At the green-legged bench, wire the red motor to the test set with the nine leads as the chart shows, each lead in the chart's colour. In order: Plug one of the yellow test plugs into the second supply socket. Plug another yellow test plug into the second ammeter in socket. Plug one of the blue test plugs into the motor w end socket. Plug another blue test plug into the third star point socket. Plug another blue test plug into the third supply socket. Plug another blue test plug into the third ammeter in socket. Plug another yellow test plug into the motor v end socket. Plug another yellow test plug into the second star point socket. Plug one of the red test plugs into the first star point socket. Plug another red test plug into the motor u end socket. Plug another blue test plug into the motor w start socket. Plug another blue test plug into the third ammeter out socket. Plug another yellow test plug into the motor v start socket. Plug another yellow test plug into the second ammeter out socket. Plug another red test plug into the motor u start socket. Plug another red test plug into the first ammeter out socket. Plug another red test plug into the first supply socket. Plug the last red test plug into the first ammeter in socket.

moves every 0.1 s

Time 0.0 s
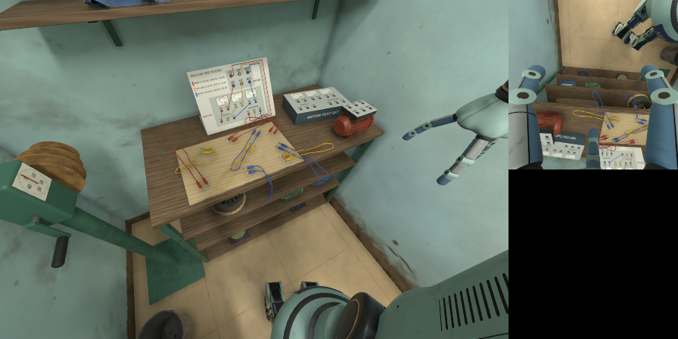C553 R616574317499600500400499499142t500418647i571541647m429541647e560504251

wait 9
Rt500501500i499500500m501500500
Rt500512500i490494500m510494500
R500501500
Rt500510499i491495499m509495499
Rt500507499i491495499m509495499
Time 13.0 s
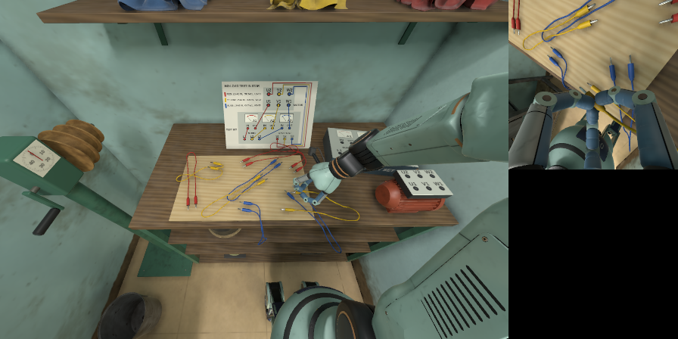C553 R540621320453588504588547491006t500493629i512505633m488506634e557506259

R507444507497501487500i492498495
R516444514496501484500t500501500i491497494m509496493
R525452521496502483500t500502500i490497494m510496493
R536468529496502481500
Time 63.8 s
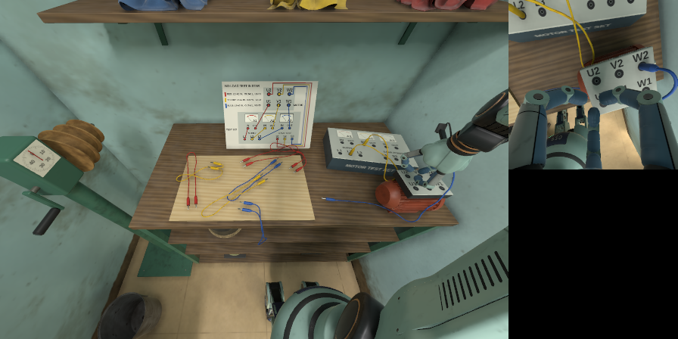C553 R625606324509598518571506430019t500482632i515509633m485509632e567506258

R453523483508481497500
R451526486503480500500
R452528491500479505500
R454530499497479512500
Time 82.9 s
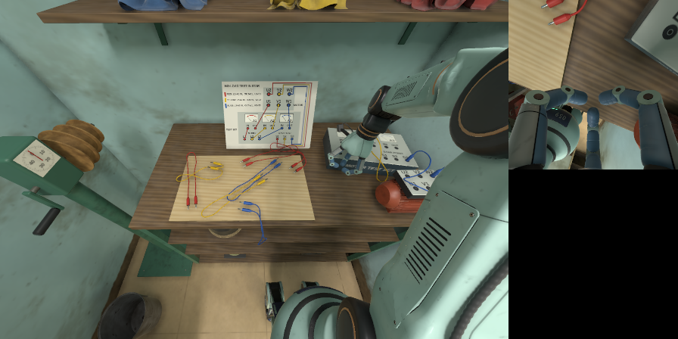C553 R577621342483598490598516486019t500482633i515509633m485509633e564515278

R442506484501492511500
R442506484501492511500
R443507484502492511500
R442507484502492510500
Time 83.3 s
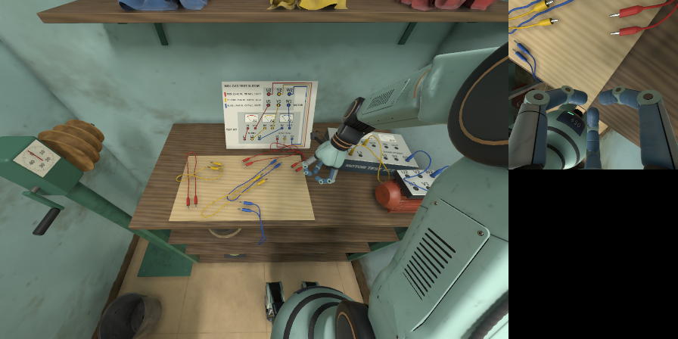C553 R551624335470595489595531499019t500482633i515509633m485509633e558512274

R443507484502492510500
R443508484503493510500
R442509484503493510500
R444511484503494509500
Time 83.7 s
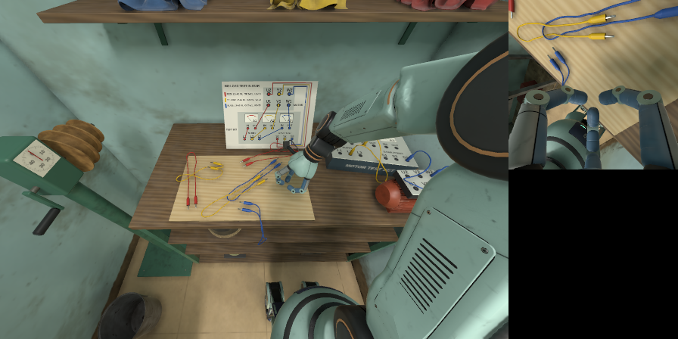C553 R526627328459590488590543511019t500482633i515509633m485509633e553511272

R445514485502495508500
R453518487502496507500
R463521490502496505500
R476520494501498503500
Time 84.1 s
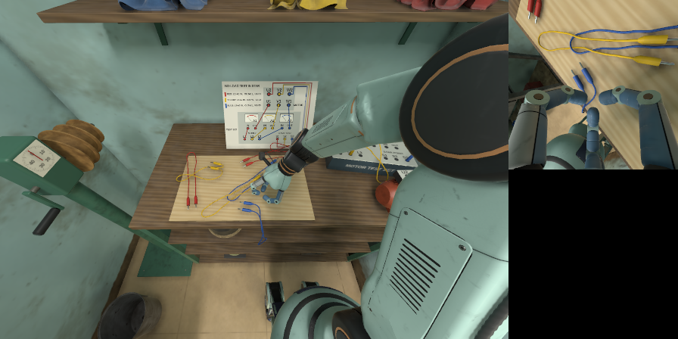C553 R505634322452587488585550518019t500482633i515509633m485509633e547513275

R486518497501499503500
R494511499
hold
hold
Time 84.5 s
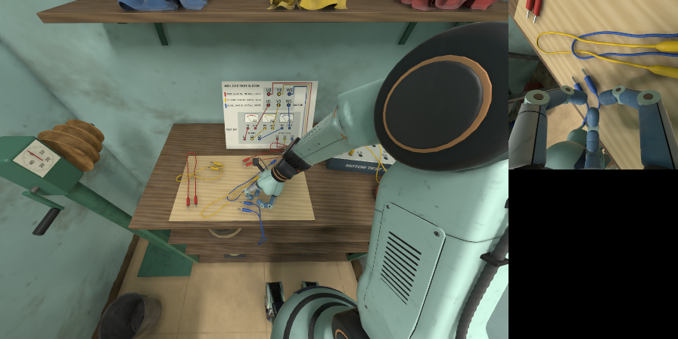C553 R501639321450586488583552520019t500482633i515509633m485509633e545515279

hold
R499501500
R498503499
R497504498
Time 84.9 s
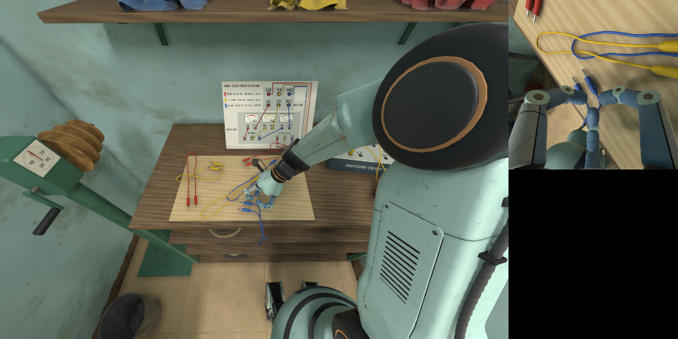C553 R501640321450586488583552520019t500482633i515509633m485509633e545515279

R497505498
R497505499500501500500
R496504499
R496504498
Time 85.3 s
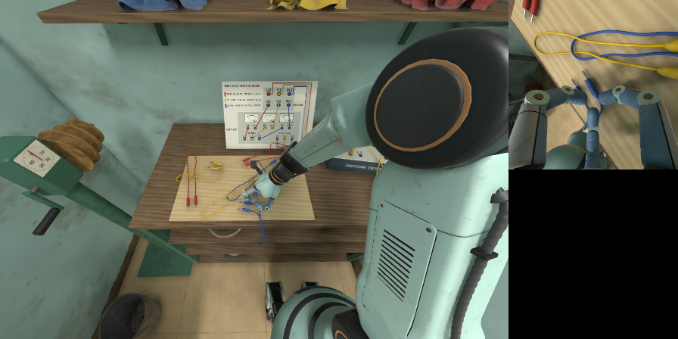C553 R499642320450586489583552519019t500482633i515509633m485509633e544516280

R497504498
R497504499
R497504499
R497504499
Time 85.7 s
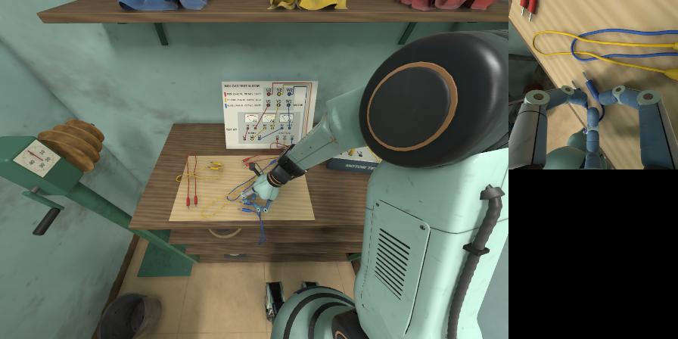C553 R498644319450586489583552519019t500482633i515509633m485509633e543517281

R497505499
R497505499
R498505499
R499505500
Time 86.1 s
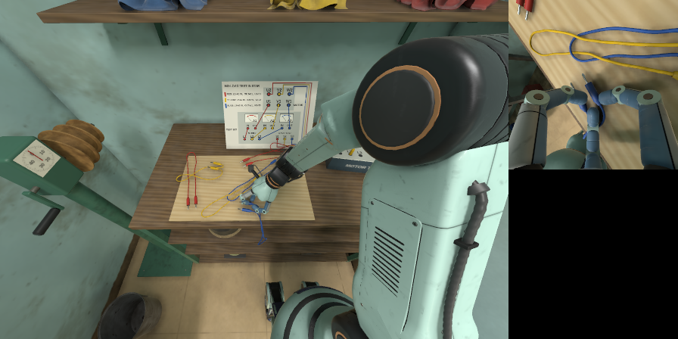C553 R497646319450586489583552519019t500482633i515509633m485509633e542518283

R499506500
R499506500
R500506500
R500500500
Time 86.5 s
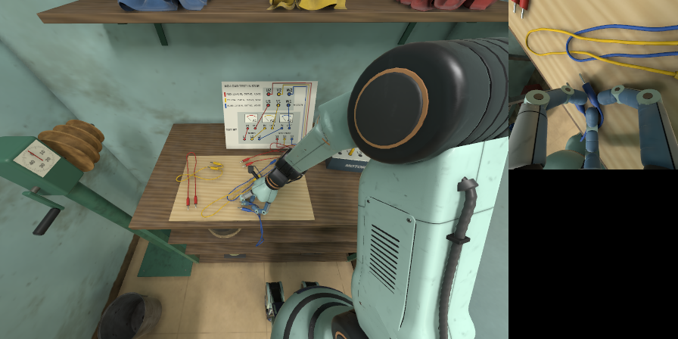C553 R497648319450586489584552519018t500482633i515507632m485506632e542519284

Ri500502501m500503501
R499500500
hold
hold
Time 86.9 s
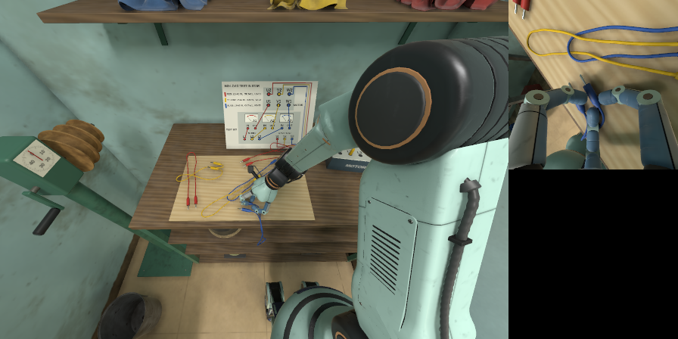C553 R497647319450586489584552519019t500482633i515508632m485508632e542519284

hold
R498500500500508501500
R496499501500515501500m500502501
R495499500500517500500
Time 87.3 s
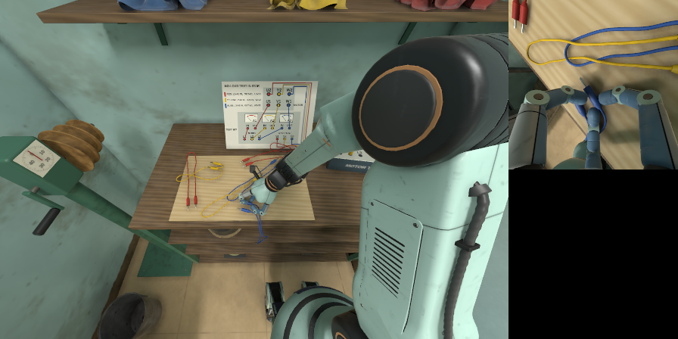C553 R495647319448585496585552506019t500482633i515509633m485510633e542518282

R495500500500517500500
R496500500500518500500
R496500500500517500500m499499500
R497502500500510500500
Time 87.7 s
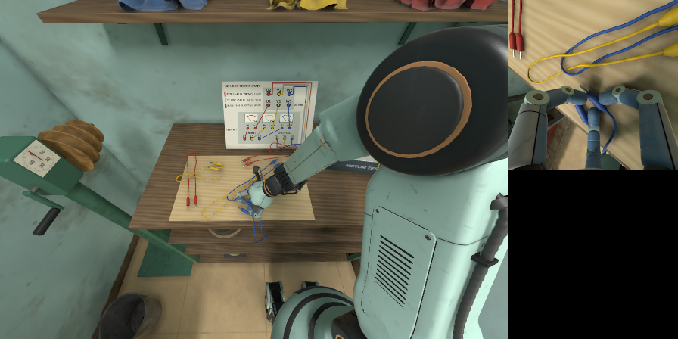C553 R494647320449586508584552487019t500482633i515509633m485510633e541516279

R499503501
hold
hold
R499502500
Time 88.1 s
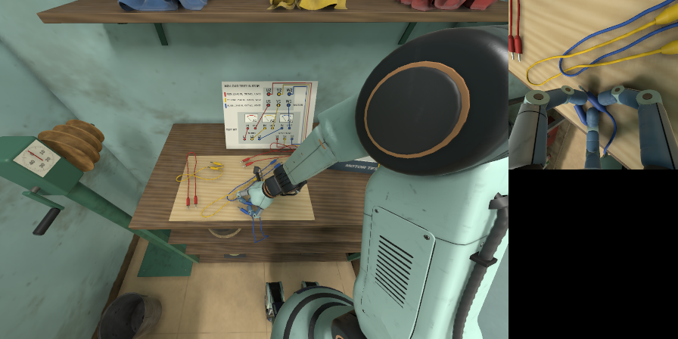C553 R494648320449586509584552484019t500482633i515508632m485508632e541516279

hold
Rt500505500i496499501m504499501
R499501500501500501500
Rt500500499i495498500
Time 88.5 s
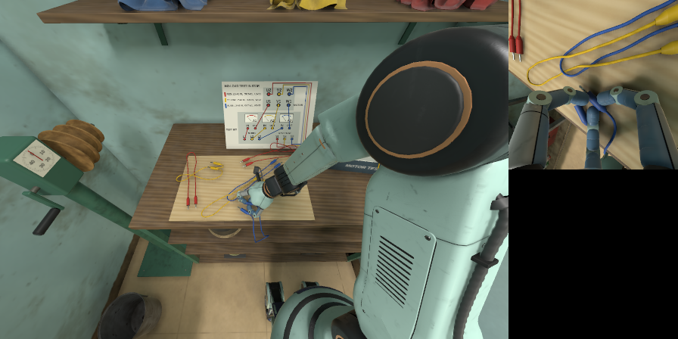C553 R494647320449585510584552484014t500485633i513507633m487507633e541516279

R499501500t500498500i500500499m505498500
Rt500500499i499500499m501500500
Rt500503499i496498498m504498498
Rt500506497i492496495m506497495
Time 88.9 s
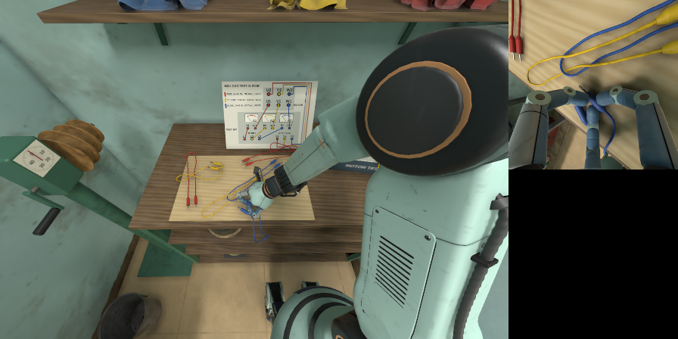C553 R494647320449585510584552485012t500486632i512506633m489506633e541516279

Ri492496495m507497495
Rt500504498i492496495m507497495
R500501500t500501500i492497495
Rt500500501i493498496m506498496
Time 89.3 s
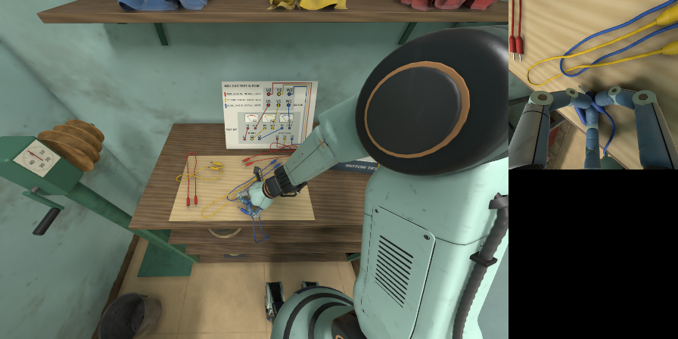C553 R494648320448585510584553485009t500488629i512505632m488505632e541516279

R500498500m507498495
R500494500i492497495m508498495
R500487500i493498496m507499496
R500481500
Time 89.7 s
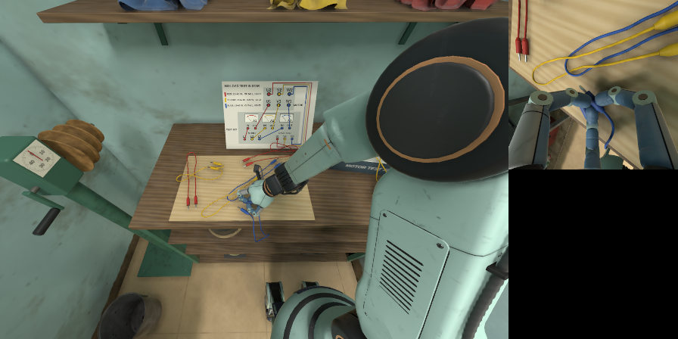C553 R494645320448585510584552485009t500488630i512505632m488505632e542514276

R500478500
R500480500
R500488500m507500496
R500496500t500499501i492499495
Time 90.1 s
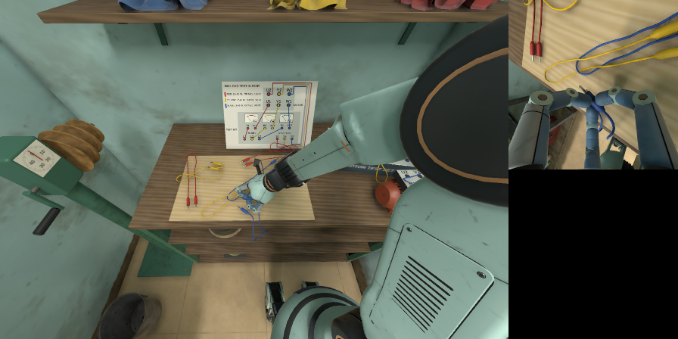C553 R494637320449585510584552485009t500488630i512505633m488505632e544510270

hold
hold
Rm508499495
hold
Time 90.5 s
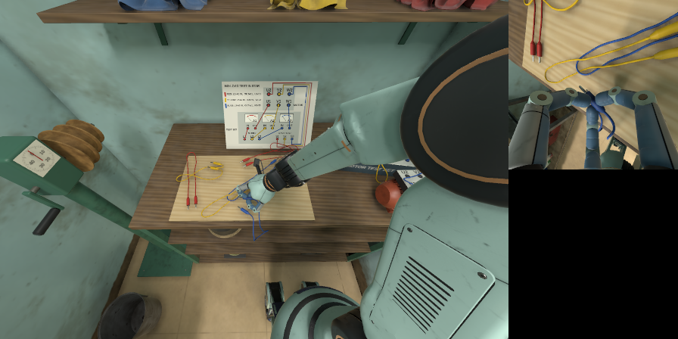C553 R494637320448585510584552485010t500488631i512505633m488505632e544510270

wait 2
R500499500
R500492500
R500483500m508500495
R500472500500501497500t500499501
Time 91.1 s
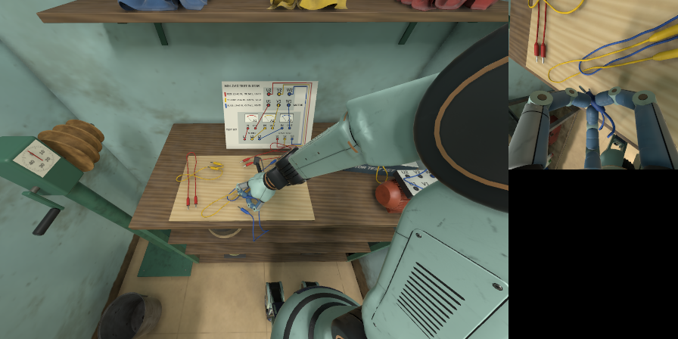C553 R494634320448585510584552485010t500488631i512505633m488505632e545509267

R500461500500503494500
R501450500499505492500
R503441499499506489500t500500501i491498494m509499495
R508438500500508487500t500501500m509498494
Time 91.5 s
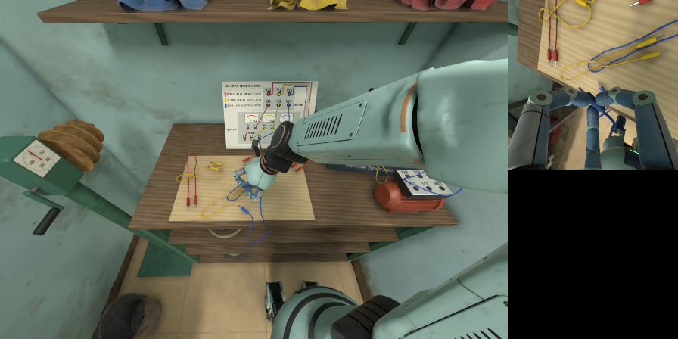C553 R495612320460591512588542479010t500487631i512505632m488506632e550503249

R512439501501509487500t500502500i490498493m510498494
R518442502502509488500t500502499
R526444503502510489500i489498493
R537457504502510491500
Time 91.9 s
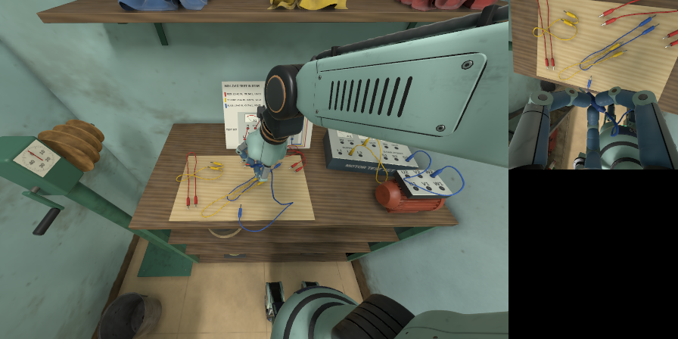C553 R503586321479596520591527467010t500488631i512505632m489506632e557501235

R549471505503510492500
R556490507502510493500
R559505508502510495500
R558514510501510496500
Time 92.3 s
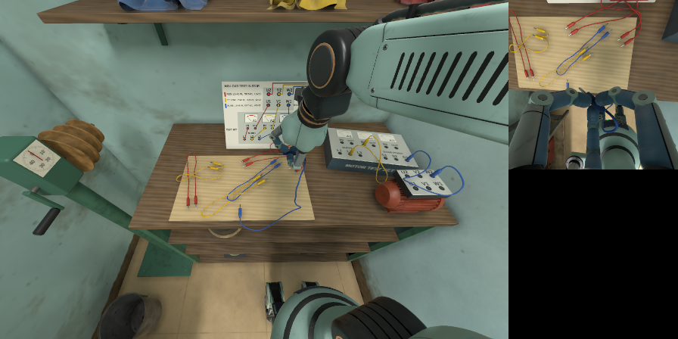C553 R527580324490596526587521455009t500488631i512505632m489506632e558501227

R560517512500510497500
R559518516498510498500t500500501
R558518519496510499500
R556518522494510499500
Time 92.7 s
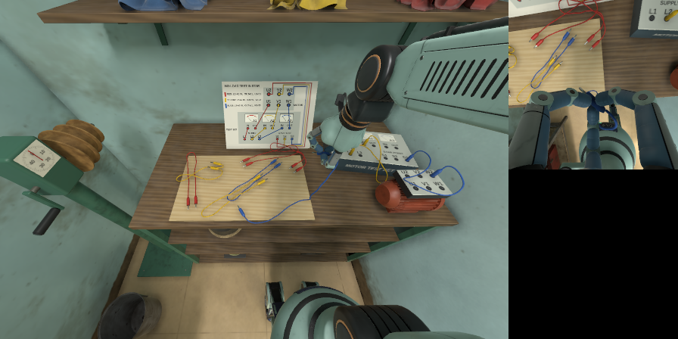C553 R553587331496597524579518442009t500488631i511505632m489506632e553501232

R557518524492510498500i489499492
R556517527490510497500
R555517529488510497500
R553518531486509496500
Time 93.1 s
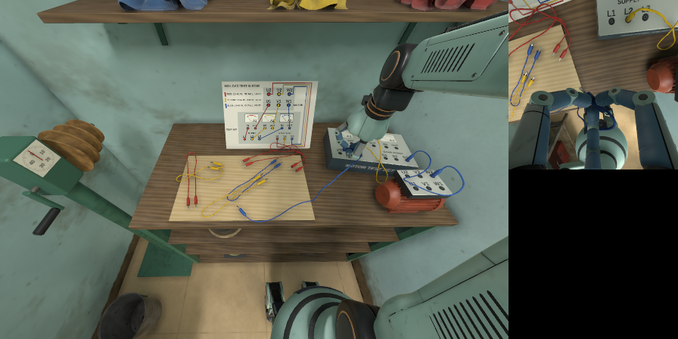C553 R577594341501600510570506429009t500488631i511506632m488506632e556504255

R552519532484509494500
R551521533484509492500
R550523534484508491500
R546527532484507491500
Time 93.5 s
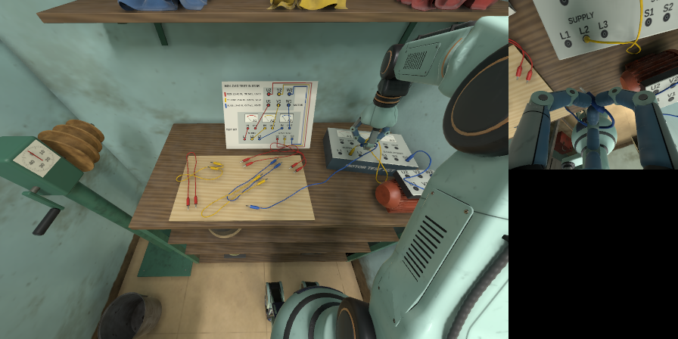C553 R597601353510599488561485422009t500488631i511506632m488506632e567519284

R542532529484507491500
R532536523486505491500
R521536516490503493500
R512532509493502495500
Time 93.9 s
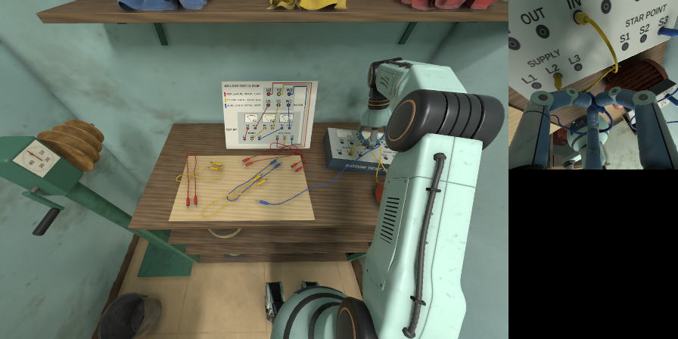C553 R614615364520591464549459423009t500488631i511506632m488506632e575543305

R505524503496501497500
R502514501t500502499i493497496m507496496
hold
R500501500
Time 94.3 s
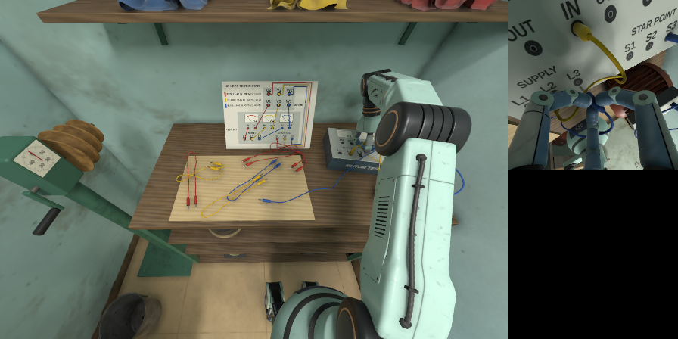C553 R616622365522589461547455424009t500489631i512505633m488506633e576549309

hold
hold
hold
hold
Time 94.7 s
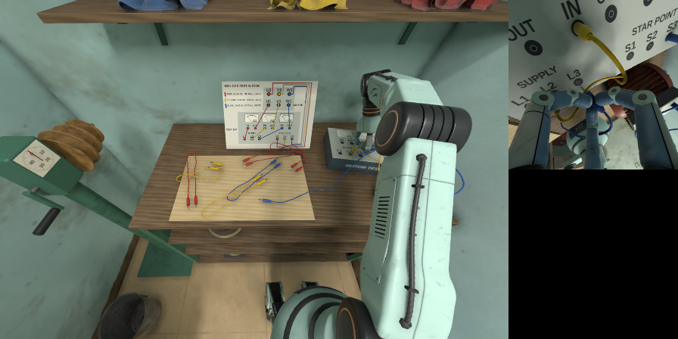C553 R616622365522589461547455424008t500489630i511505633m488505633e576549309

hold
hold
hold
hold
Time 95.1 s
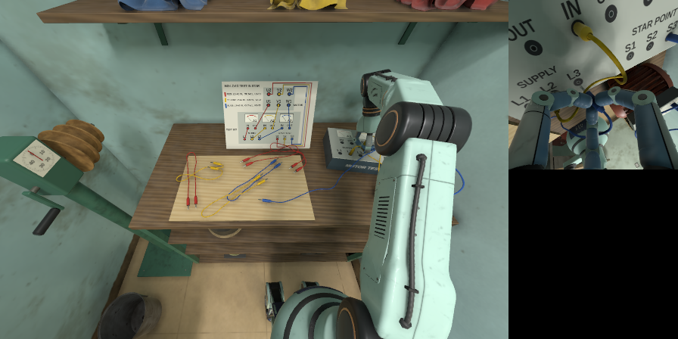C553 R616622365522589461547455424008t500489630i511505633m488505633e576548309

hold
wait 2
R500502500
R500504500
R500506501
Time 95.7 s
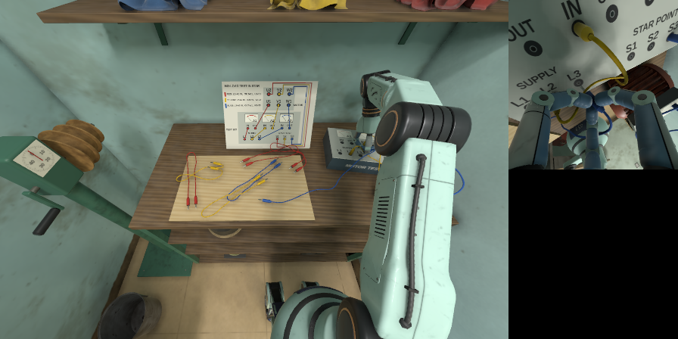C553 R616623365522589461547455424008t500489630i511505632m488505633e576549309

R500506501
R500505500
R500504500
hold
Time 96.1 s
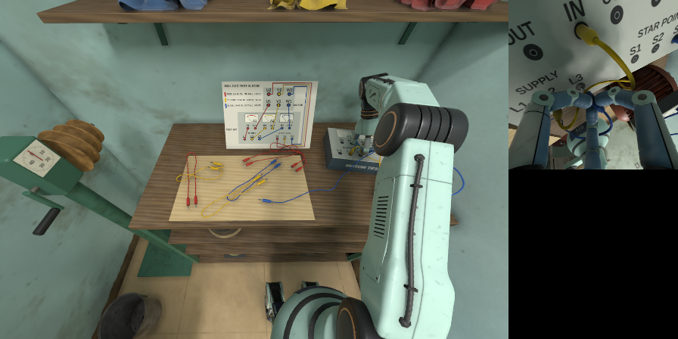C553 R616625365522589461547455424008t500489630i511505632m488505633e576550309

hold
Rt500501500
hold
hold
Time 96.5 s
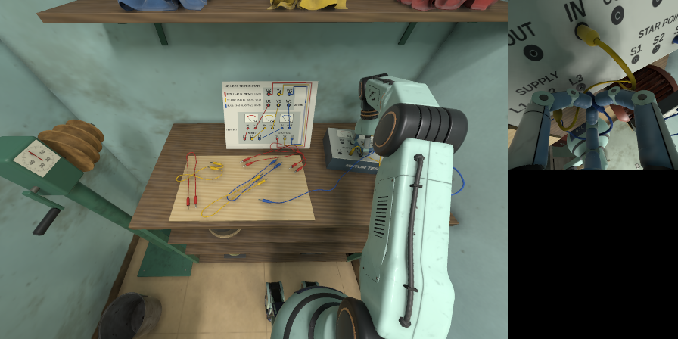C553 R616625366522589461548455424008t500489630i511505633m488505633e576550309

hold
Rt500502500i492497495m508497495
R499500502t500503498i490496493m510496493
R498499503m511496493
R497499504t500503499i489495493
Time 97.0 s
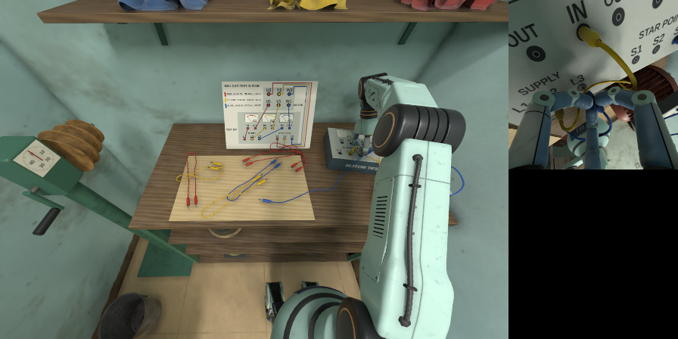C553 R615625366522589461547455424007t500491629i511505633m488504633e576550310

R497499505i489496493
R497499506
R497500505t500502499
R497501504m512496493
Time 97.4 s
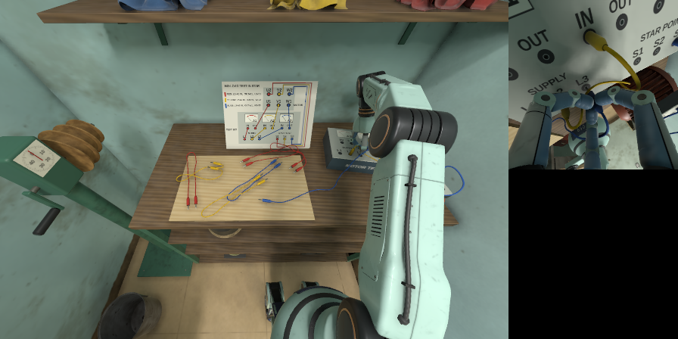C553 R614624368522589461547455424006t500492630i512505633m488504633e575552311

R498504502t500503499i488495492m512495492
R500506501
R500507501t500503499i486494491m514495491
R500508501t500504498i485493490m515494490
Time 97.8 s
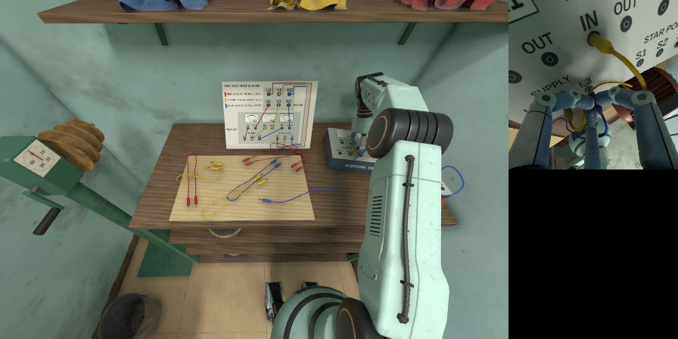C553 R614625369522589461547455424006t500493629i511505633m488504633e575554312

R500506500i484493489m516494489
hold
Rt500504497
hold
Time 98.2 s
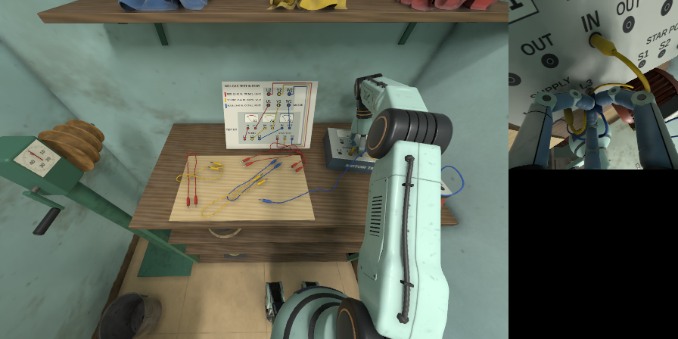C553 R614627369523589461547455424006t500493629i511505633m488504634e575554312

hold
hold
hold
R500500501
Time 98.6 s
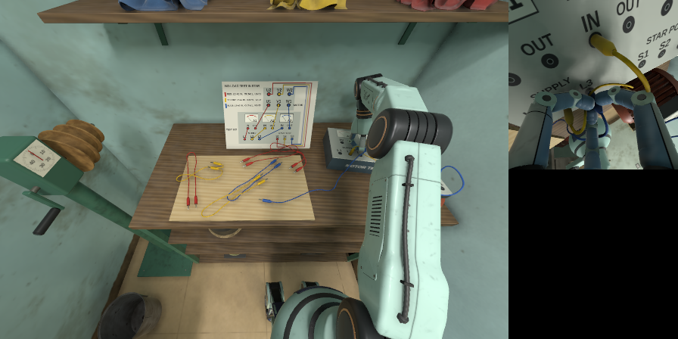C553 R614627369523589461547455424006t500493629i511505634m488505634e575554312

hold
R500501500t500504498m516493488
hold
R500500500
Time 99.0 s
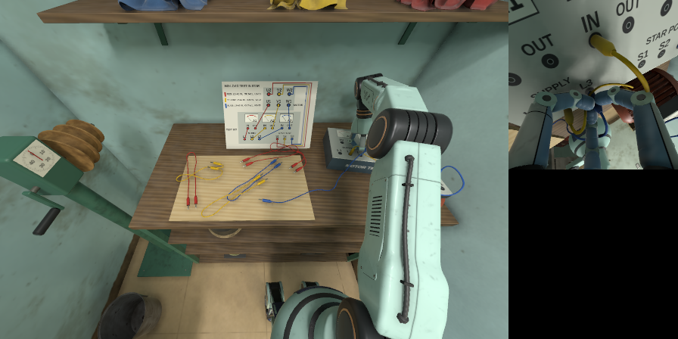C553 R614626369522589461547455424006t500493629i511505634m488504634e575554312

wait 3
Rm517493488
R500502500t500502499i487494490m514495490
R500503500t500496502i495499495m506500495
R500504500t500490503i503504498m498504498
Rt500488504i505505499m496505499
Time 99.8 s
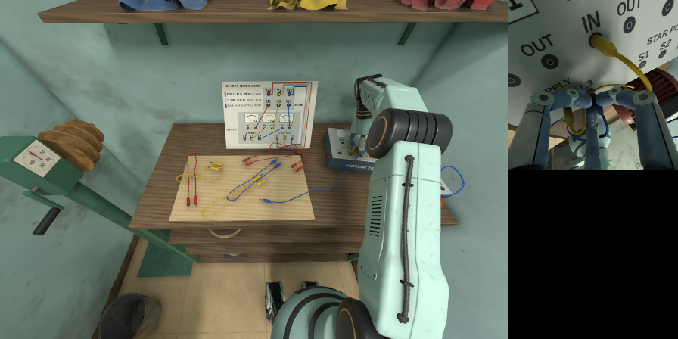C553 R614627369522589461547455424012t500487631i513506632m487506632e575554312

Rt500490503i505505500m496505500
Rt500493502i504503500m496504500
Rt500498500i501501500m498501500
Rt500501499m500500501
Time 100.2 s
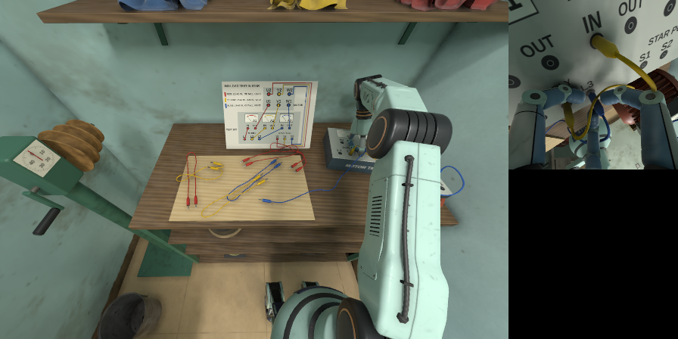C553 R614627369522589461548455424024t500479633i517510632m483510632e575554312

R500498500502500501500i500499500m501499500
R500497499504500502500
R501496498508500504500
R502497497511500506500
